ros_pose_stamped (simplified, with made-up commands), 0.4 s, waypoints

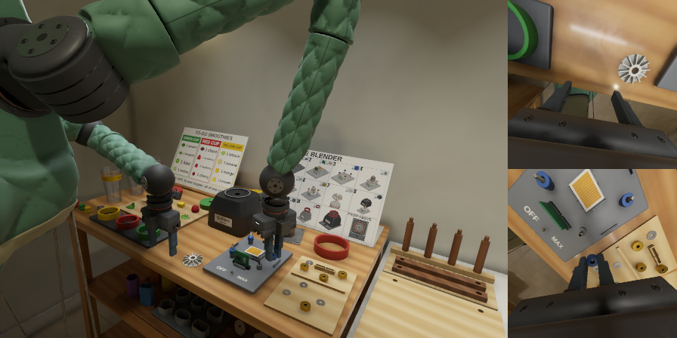R 368 -532 84, 0 -1 -100, 77 -64 0, 19. L 357 -203 47, 0 -1 -100, -29 -96 1, 74. Base. Camera -314 -654 524, 93 25 -28, 27 -96 3
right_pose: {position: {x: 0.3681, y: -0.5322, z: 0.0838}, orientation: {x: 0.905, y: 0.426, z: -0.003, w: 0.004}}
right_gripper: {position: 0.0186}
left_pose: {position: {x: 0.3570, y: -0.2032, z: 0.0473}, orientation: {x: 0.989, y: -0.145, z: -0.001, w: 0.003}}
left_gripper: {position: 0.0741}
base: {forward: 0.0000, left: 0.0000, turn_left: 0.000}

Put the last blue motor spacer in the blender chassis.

right_pose: {position: {x: 0.3879, y: -0.4910, z: 0.0870}, orientation: {x: 0.897, y: 0.443, z: -0.002, w: 0.000}}
right_gripper: {position: 0.0125}
left_pose: {position: {x: 0.3563, y: -0.2029, z: 0.0478}, orientation: {x: 0.989, y: -0.145, z: 0.000, w: 0.003}}
base: {forward: -0.0001, left: -0.0001, turn_left: -0.001}
